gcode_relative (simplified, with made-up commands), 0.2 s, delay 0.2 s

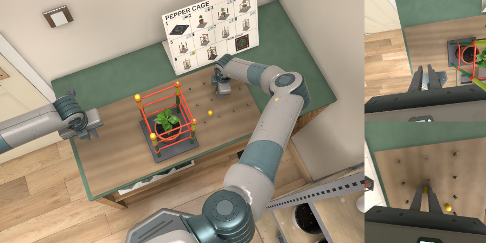R 520 -592 25, 0 0 -100, -90 43 0, 18. L 545 -42 287, 0 0 -100, -17 -99 0, 18. Base. Camera 114 -140 1428, 26 -16 -95, -54 -84 0

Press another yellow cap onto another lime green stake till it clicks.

T1 G91 G1 X0.4 Y6.0 Z33.9 A0.0 B0.0 C0.0 S0.0
